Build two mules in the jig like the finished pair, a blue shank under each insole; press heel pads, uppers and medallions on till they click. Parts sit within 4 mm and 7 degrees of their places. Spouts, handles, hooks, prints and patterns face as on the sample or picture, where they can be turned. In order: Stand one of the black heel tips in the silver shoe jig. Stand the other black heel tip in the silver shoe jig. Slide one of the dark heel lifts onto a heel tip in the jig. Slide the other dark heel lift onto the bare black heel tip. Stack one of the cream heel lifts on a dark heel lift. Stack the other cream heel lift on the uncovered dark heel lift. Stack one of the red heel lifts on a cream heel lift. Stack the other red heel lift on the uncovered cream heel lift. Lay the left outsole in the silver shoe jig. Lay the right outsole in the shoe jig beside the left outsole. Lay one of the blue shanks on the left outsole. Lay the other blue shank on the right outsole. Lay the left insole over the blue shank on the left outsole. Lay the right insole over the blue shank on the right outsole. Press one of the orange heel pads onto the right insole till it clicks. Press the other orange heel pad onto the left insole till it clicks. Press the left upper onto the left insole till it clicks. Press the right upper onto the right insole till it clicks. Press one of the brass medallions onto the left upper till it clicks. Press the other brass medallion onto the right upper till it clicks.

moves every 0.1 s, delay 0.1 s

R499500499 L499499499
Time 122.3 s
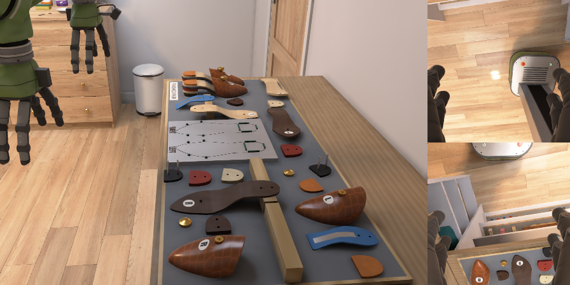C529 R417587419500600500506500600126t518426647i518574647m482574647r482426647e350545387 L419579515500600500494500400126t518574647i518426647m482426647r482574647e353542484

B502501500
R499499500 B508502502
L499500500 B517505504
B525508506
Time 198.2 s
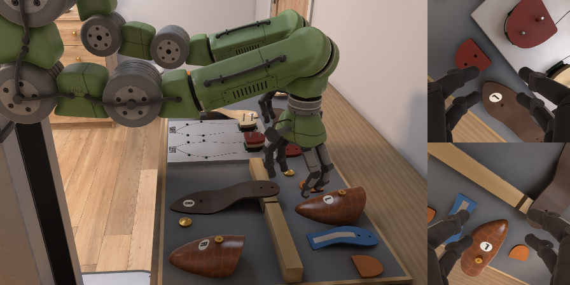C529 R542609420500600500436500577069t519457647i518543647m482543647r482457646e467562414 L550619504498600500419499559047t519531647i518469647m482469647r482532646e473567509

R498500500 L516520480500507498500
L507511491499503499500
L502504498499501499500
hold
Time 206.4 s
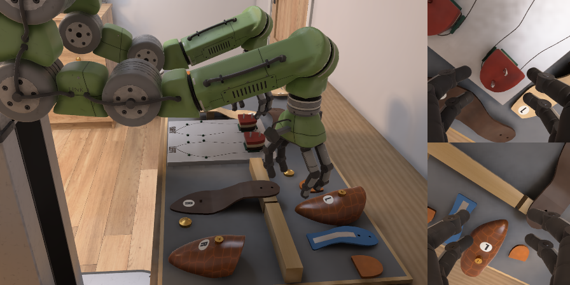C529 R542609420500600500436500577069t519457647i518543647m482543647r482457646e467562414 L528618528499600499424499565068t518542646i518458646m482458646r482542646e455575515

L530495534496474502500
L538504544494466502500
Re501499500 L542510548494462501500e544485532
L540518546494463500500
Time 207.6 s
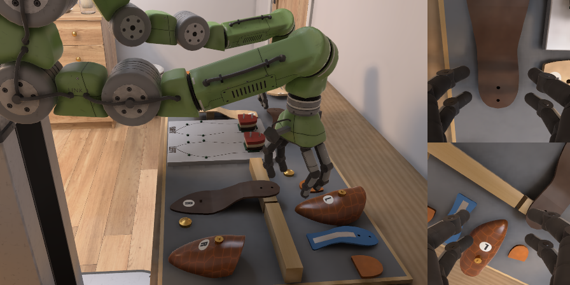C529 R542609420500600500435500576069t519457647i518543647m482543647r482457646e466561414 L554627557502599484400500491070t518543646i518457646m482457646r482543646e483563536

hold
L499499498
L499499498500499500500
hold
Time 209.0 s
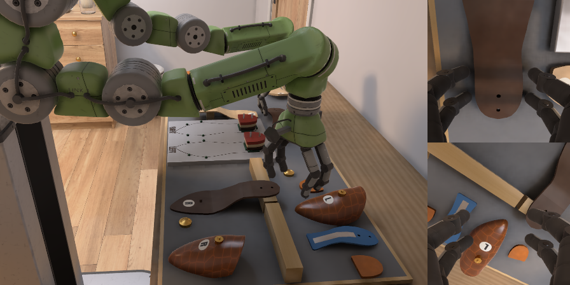C529 R542609420500600500435500576069t519457647i518543647m482543647r482457646e467561414 L554633557501599484400500490070t518543646i518457646m482457646r482543646e483565536

hold
Lt500497500i500503500m500503500r500497500
Lt500491500i500509500m500509500r500491500
Lt500488500i500512500m500512500r500488500
Lt500488500i500512500m500512500r500488500
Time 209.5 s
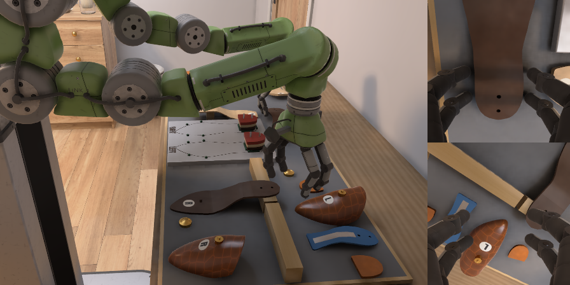C529 R542609420500600500435500576069t519457647i518543647m482543647r482457646e467561414 L554634557502599484400500490064t518540646i518459646m482459646r482542646e483565535

Lt501500500i500501500m500501500r500499500
Lt500496499i500509499m500509499r500492499
Lt500490498i500517497m500517497r500484497
Lt500486497i500521495m500522496r500479496
hold
Lm500520496
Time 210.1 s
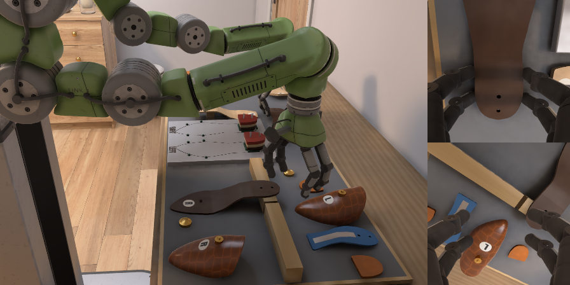C529 R542609420500600500435500576069t519457647i518543647m482543647r482457646e467561414 L554633557502599484400500490053t519534646i518466646m482464646r482537646e483565535

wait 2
L498495499
L498488498500501500500
L495474491501506500500
L490463481502513500500
L483457466503524499500
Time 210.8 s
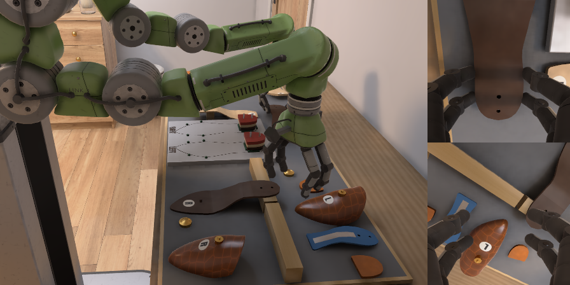C529 R542609421500600500435500576069t519457647i518543647m482543647r482457646e467561414 L554629556501599485400500493053t519534646i518466646m482464646r482537646e482564534

L476459453504534499500
L472469445505540499500e476505469
L470481442505542499500e474510469
L470492442504543499500e473511471
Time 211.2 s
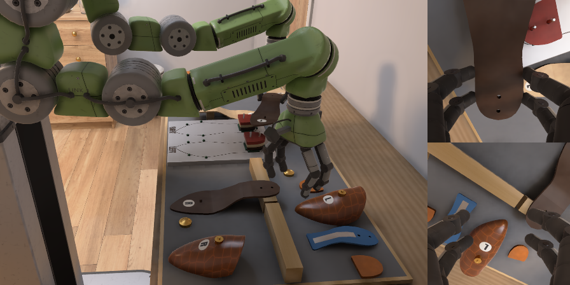C529 R542609420500600500435500576069t519457647i518543647m482543647r482457646e467561414 L545613539498600491407501536053t519534646i518466646m482464646r482537646e473564523

L470498442503543498500e470511474
L469501442503543497500e467510477
Re502505500 L469504443502542497500e466510480
Re502504500 L472511448501539497500e470514485
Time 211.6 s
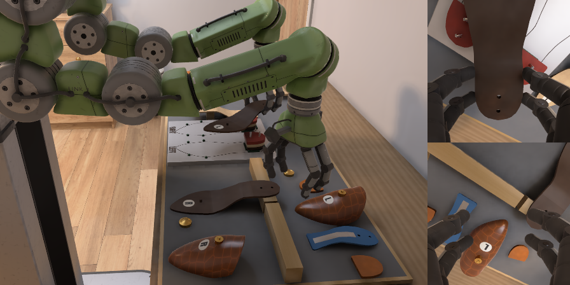C529 R542609420500600500435500576069t519457647i518543647m482543647r482457646e467561414 L533612515500600499444500583053t519534646i518466646m482464646r482537646e459570512

L476517456501533497500
R500499500 L484516471500522498500
L491512484499512499500
L497506494499505500500
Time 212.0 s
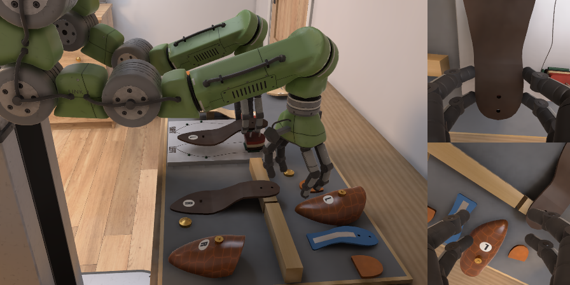C529 R542609420500600500435500576069t519457647i518543647m482543647r482457646e467562414 L525616498504600501484499599053t519534646i518466646m482464646r482537646e448576507

hold
hold
hold
hold
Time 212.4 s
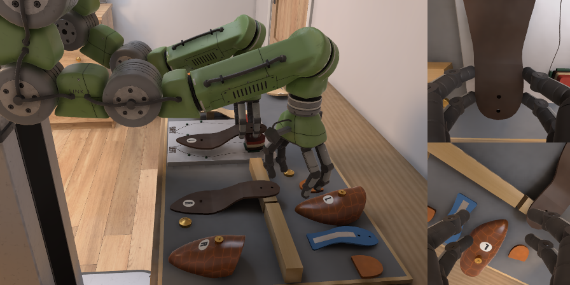C529 R542609420500600500435500576069t519457647i518543647m482543647r482457646e467562414 L524619496505600500491500600053t519534646i518466646m482464646r482537646e447577507

hold
hold
L499500501
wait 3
L499501500
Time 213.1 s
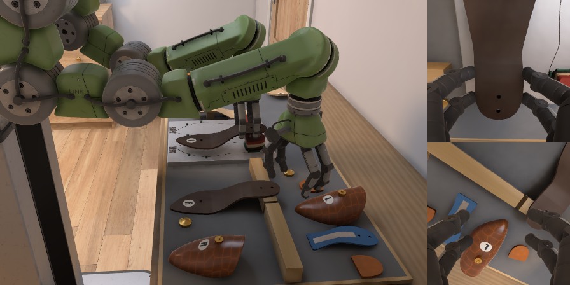C529 R542609420500600500435500576069t519457647i518543647m482543647r482457646e467562414 L524619496504600500491500600053t519534646i518466646m482464646r482537646e447577507

L499503500500500501500
L499504500
L499504500
L499504500
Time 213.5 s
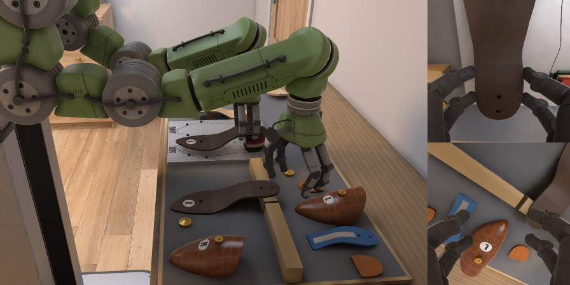C529 R542609420500600500435500576069t519457647i518543647m482543647r482457646e467562414 L524621496503600500491500600053t519534646i518466646m482464646r482537646e448578507

L499503500
hold
hold
hold
L499504500
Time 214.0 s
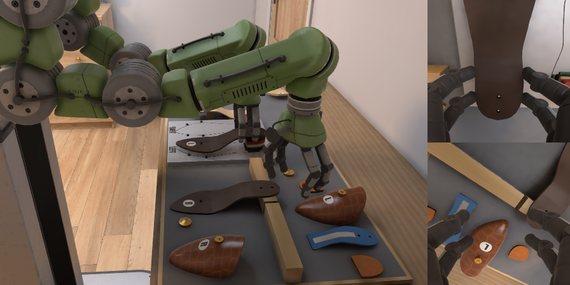C529 R542609420500600500435500576069t519457647i518543647m482543647r482457646e467562414 L524622496504600500491500600053t519534646i518466646m482464646r482537646e447578507

L499508500t500490498i501514497m501515497r501484497
L499507500t500497499i500505499m500505499r500495499
L499503500t500501500i500499500m500499500r500501500
L499501500t500501500i500499500m500499500r500501500
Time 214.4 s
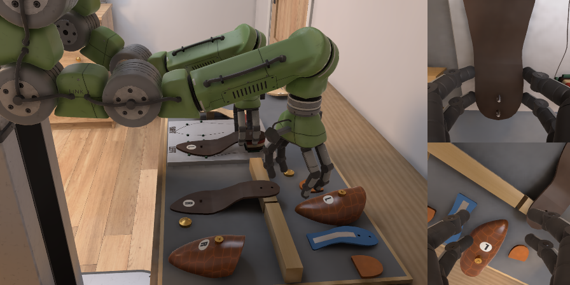C529 R542609420500600500435500576069t519457647i518543647m482543647r482457646e467562414 L524624496504600500491500600054t519535646i518465646m482464646r482537646e447580507

Lt500502500i500498500m500498500r500502500
Lt500502500i500498500m500498500r500502500
Lt500506500i500494500m500495500r500506500
Li500495500r500505500
Lm500497500r500502500
L499498500
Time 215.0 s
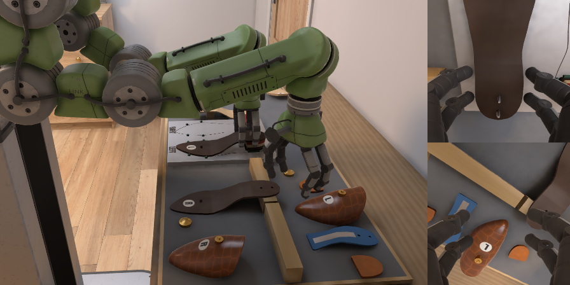C529 R542609420500600500435500576069t519457647i518543647m482543647r482457646e467562414 L524625496504600500491500600065t519541646i518459647m482459646r482543646e447580507

L499492500
L499484500
L499474501
L499472500
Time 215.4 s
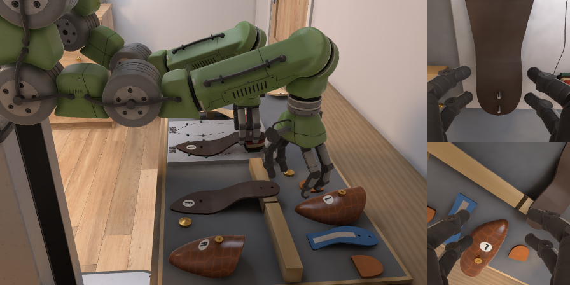C529 R542609420500600500435500576069t519457647i518543647m482543647r482457646e467562414 L524622496504600500491500600068t519542646i518458646m482458646r482543646e447578507

L499481500
L499492500
hold
L499499501
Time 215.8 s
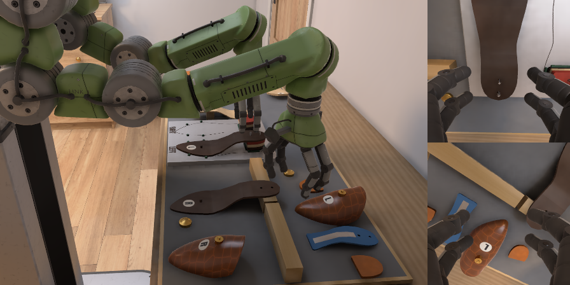C529 R542609420500600500435500576069t519457647i518543647m482543647r482457646e467562414 L523614496504600500491500600068t519542646i518458646m482458646r482543646e448574507

hold
hold
B500502500
B500508500
B500519501
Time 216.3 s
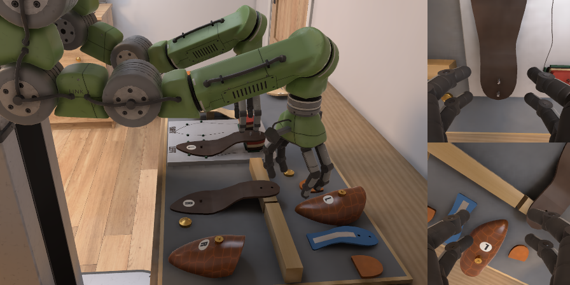C529 R542609420500600500435500576069t519457647i518543647m482543647r482457646e467562415 L523614496504600500491500600068t519542646i518458646m482458646r482543646e448574507

B500532501
B500543501
B500552501
B500558502
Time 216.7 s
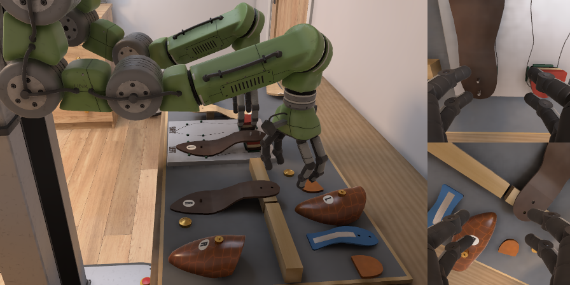C529 R542610431500600501435499576069t519457647i518543647m482543647r482457646e466562426 L523613507503600501490500600068t519542646i518458646m482458646r482543646e447574519

B501563502
B501565502
B500564502
B500562503
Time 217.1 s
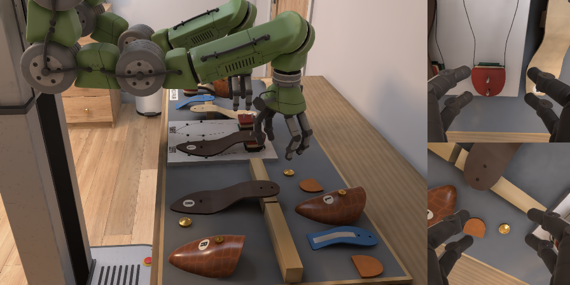C529 R540609458500600500435500576069t519457647i518543647m482543647r482457646e464562452 L520614534504600500490500599068t519542646i518458646m482458646r482543646e445574545

B500558502
B500552502
B500543501
B500532501
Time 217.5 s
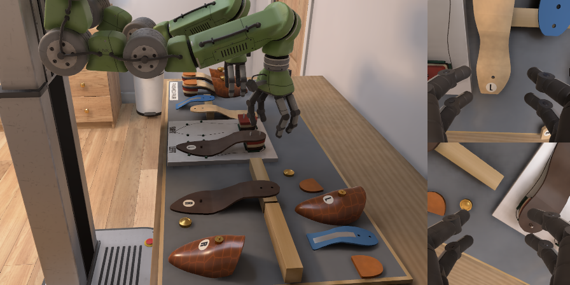C529 R538609481500600500434500575069t519457647i518543647m482543647r482457646e462562477 L518614557504600500489501599068t519542646i518458646m482458646r482543646e443574569

B500521501
B500510501
hold
hold
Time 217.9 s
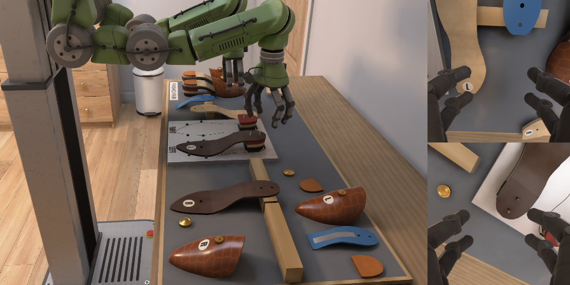C529 R537609495500600500434500575069t519457647i518543647m482543647r482457646e462562487 L517614570504600500489501599068t519542646i518458646m482458646r482543646e442574579

hold
hold
hold
R498499499500501500500 L497494506500499500500t500498500i500502500m500502500r500498500
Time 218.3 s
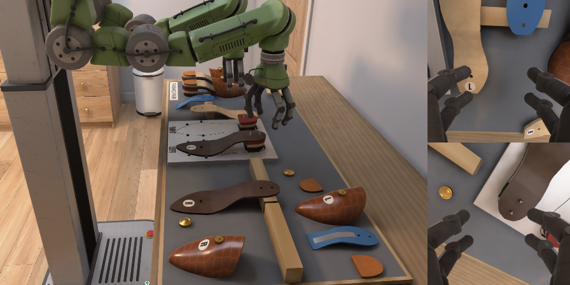C529 R537609493500600500434500575069t519457647i518543647m482543647r482457646e462562487 L517614569504600500489500599068t519542646i518458646m482458646r482543646e442574579

R496499492500503499500 L494489510500498500500t500495500i500505500m500505500r500495500
R492499478501507498500e492509493 L487486522500495501500r500495500
R488500465502511497500e487514489 L479487534500492502500t500495500i500505500m500505500r500495500
R484500454503515496500e483516486 L476492542500490502500t500495500i500505500m500505500r500495500
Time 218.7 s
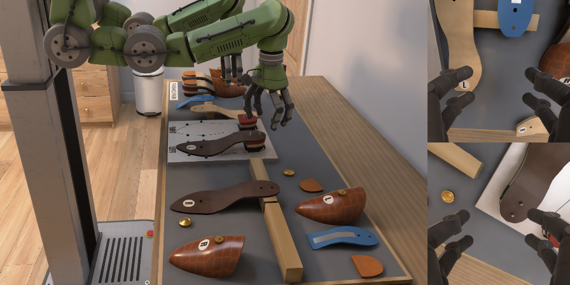C529 R536609492501600500436500577069t519457647i518543647m482543647r482457646e460563485 L516611572503600500487500599062t519539646i518461646m482460646r482540646e440572580

R482499447503517495500 L477499541500490502500t500499500i500502500m500502500r500498500
R481501443502518495500 L483502530500492502500t500495499i500508499m500508499r500492499
R481504443502518495500 L490502516t500499500i500501500m500502500r500498500
R481513443501519495500 L496502506t500496499i500506499m500506499r500494499
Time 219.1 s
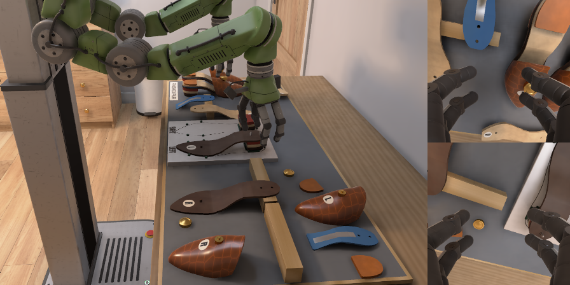C529 R530609469509600504457500590069t519457647i518543647m482543647r482457646e452569480 L506609589501600500473501596053t519535646i518466646m482466646r482535646e433570583

R482520444501519495500 L499501502t500501501i500498501m500498501r500501501
R484524450501516495500
R486524459500513496500 L499500500500499500500
R490518473499509498500 Li500499500r500501500
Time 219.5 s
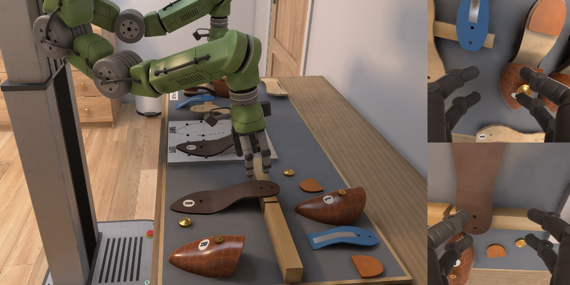C529 R523617446517598504482499598069t519457647i518543647m482543647r482457646e446576476 L505609591500600500472500596049t519533647i518468647m482468647r482533647e432571583

R494510486499505499500 L499499500500500500500
R498503495499502499500
R499501500
hold
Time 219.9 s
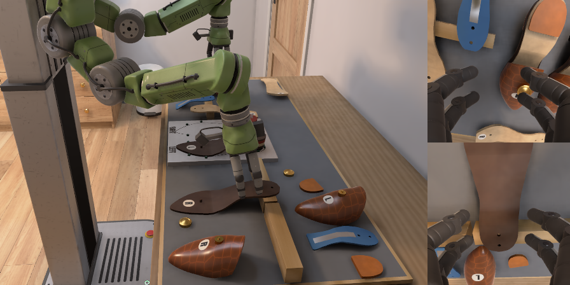C529 R521622438519598502491500600069t519457647i518543647m482543647r482457646e444579475 L505609591500600500471500596051t519534647i518467647m482467647r482533647e432570583

hold
hold
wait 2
R499498501 L499500501
hold
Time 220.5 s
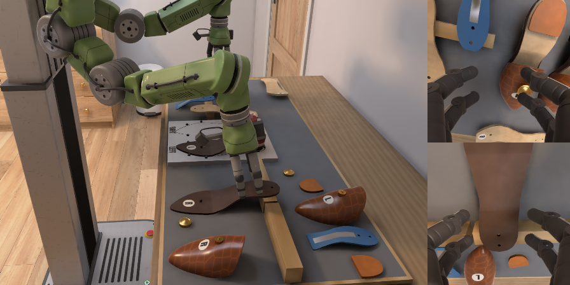C529 R521622438520598502491500600069t519457647i518543647m482543647r482457646e444579475 L505609591500600500471500596051t519534647i518467647m482467647r482534647e432570583

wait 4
R499500499
R500500499
hold
hold
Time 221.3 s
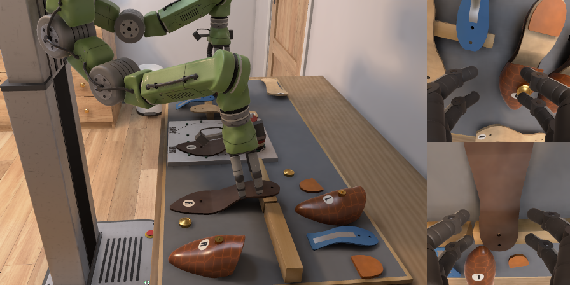C529 R521622438520598502491500600069t519457647i518543647m482543647r482457646e444579475 L505609591500600500471500596051t519534647i518467647m482467647r482534647e432571583

R499500500
hold
hold
hold
R499499501
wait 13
R499506500
R499513500
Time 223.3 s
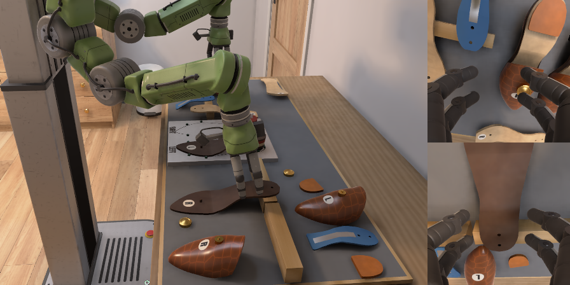C529 R521622438520598502491500600069t519457647i518543647m482543647r482457646e444579475 L505609591500600500471500596051t519534647i518467647m482467647r482534647e432571583

R499515501
R499511500500500500500
R499507500
R499504500
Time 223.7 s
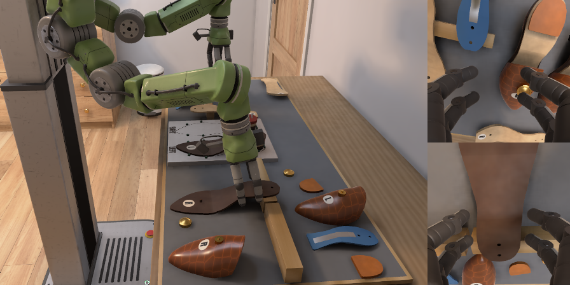C529 R521628438519598502491500600069t519457647i518543647m482543647r482457646e443581475 L505609591500600500471500596051t519534647i518467647m482467647r482534647e432571583

hold
hold
Rt500503500i500497500m500497500r500503500
Rt500508500i500492500m500492500r500509500
Rt500512500i500488500m500488500r500512500
